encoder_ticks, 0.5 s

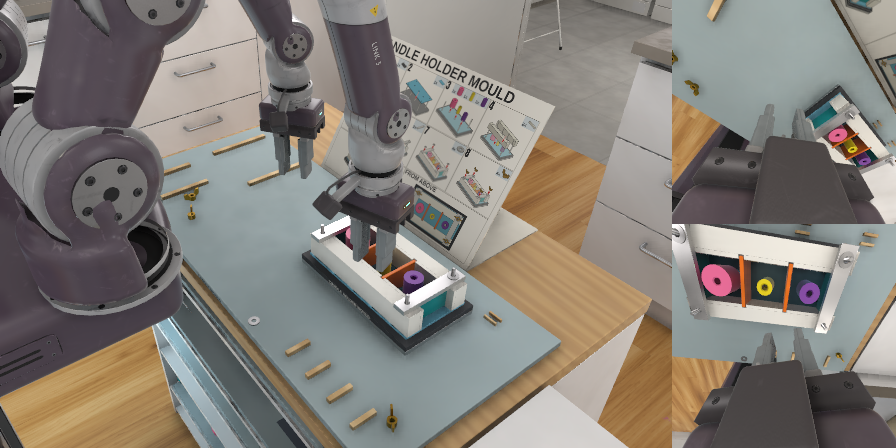R joints -4 27 37 98 0 17 -14, 408 -164 132, 1 0 -100, 31 -95 0, 28. L joints -15 30 36 86 0 27 49, 444 84 143, 1 0 -100, 56 -83 1, 28. Torso joints 820. Base. Camera -27 -658 687, 48 64 -61, 80 -60 0
2002,2355,2467,3167,2052,2245,1885,28,1874,2395,2456,3032,2050,2351,2607,28,820,0,0,2048

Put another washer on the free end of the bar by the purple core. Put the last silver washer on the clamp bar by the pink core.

1838,2310,2576,3289,2078,2061,1826,28,2047,2308,2552,3177,2042,2200,2489,28,820,0,0,2048
